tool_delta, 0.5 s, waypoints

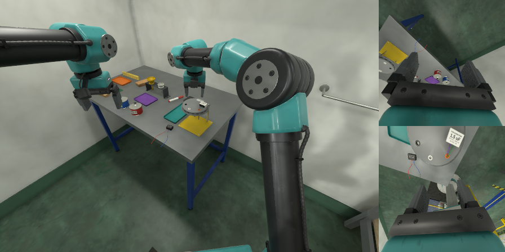R 25 369 649, 2 100 8, 100 -1 -8, 62. L -292 287 431, 0 100 0, -99 0 -10, 94. Camera 1508, 0 67 74, 100 0 0

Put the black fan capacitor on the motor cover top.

R527357585499506518500 L500500500500500500500
